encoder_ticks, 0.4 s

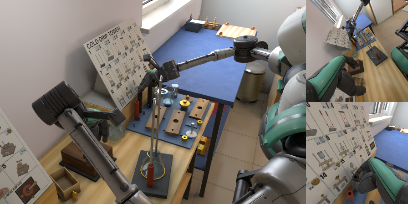R joints 82 50 -90 98 30 -77 140, 633 -258 936, 54 20 -82, 35 -94 0, 7, tips 15 30 124, 16 60 125, 7 44 69, -10 40 61, -21 39 55. L joints 71 59 -37 87 106 -98 -50, 490 298 1100, 0 0 -100, -21 98 0, 66, tips 15 -6 124, 24 -86 125, 6 -87 126, -10 -40 66, -21 -39 60. Torso joints 270. Base. Camera 186 704 1565, 31 -78 -55, -92 -40 4
2982,2618,1029,3160,2389,1171,3640,7,15,30,124,16,60,125,7,44,69,-10,40,61,-21,39,55,2852,2721,1625,3036,3249,936,1482,66,15,-6,124,24,-86,125,6,-87,126,-10,-40,66,-21,-39,60,270,0,0,2048

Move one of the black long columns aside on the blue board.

2999,2643,1037,3258,2400,1097,3662,0,16,44,120,18,47,121,7,44,65,-10,41,57,-21,40,52,2853,2721,1625,3036,3249,935,1482,66,15,-6,124,24,-87,125,6,-87,126,-10,-40,66,-21,-39,60,269,0,0,2048
